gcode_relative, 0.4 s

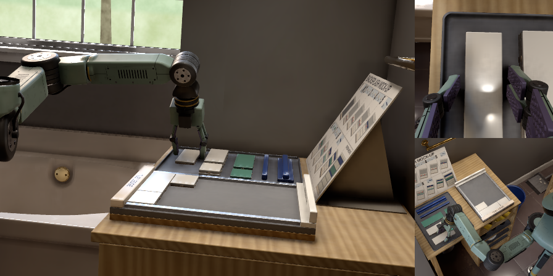R 709 320 30, 18 37 -91, 94 -35 4, 61. Base. Camera 378 -1171 360, 24 95 -19, 97 -23 7

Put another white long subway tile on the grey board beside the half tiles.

G91 G1 X0.1 Y0.1 Z-1.6 A0.0 B0.0 C-0.5 S43.0
